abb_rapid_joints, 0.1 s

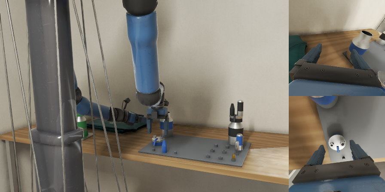R joints -23 18 75 0 -92 -165, 511 -37 915, 1 0 -100, 13 -99 0, 80. L joints 0 9 61 96 -30 74, 642 109 937, 83 -49 -26, -51 -86 0, 94. Torso joints 830. Base. Camera -775 -730 1338, 85 51 -16, 51 -86 -3
T_ROB_R: MoveAbsJ [-22.6,17.8,74.8,-0.2,-92.4,-164.9], vmax, fine, tool0;
T_ROB_R: g_MoveTo 80.3;
T_ROB_L: MoveAbsJ [0.5,8.7,60.6,96.1,-30.0,74.3], vmax, fine, tool0;
T_ROB_L: g_MoveTo 93.8;
Set_torso [830.4];
Set_base [0.0,0.0,0.0];

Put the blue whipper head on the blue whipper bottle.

T_ROB_R: MoveAbsJ [-22.4,18.3,71.1,0.1,-89.6,-165.1], vmax, fine, tool0;
T_ROB_L: MoveAbsJ [0.5,8.8,60.4,96.1,-30.0,74.3], vmax, fine, tool0;
Set_base [-0.1,0.0,0.0];
